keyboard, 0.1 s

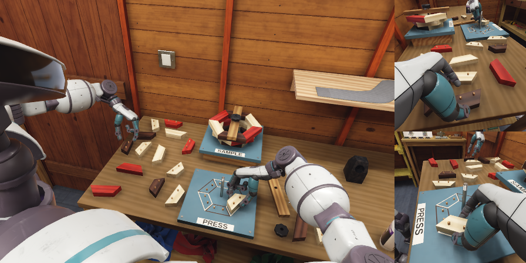R 162 785 633, -32 88 -35, -72 1 69, 18, tips 22 31 153, 23 84 155, 9 56 79. L -334 781 999, -5 89 -45, -99 0 11, 32, tips 22 -22 153, 22 -94 155, 9 -54 93. Base. Camera 839, 1 60 80, 100 -1 0

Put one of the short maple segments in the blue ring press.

R> f2 x15 L> x1
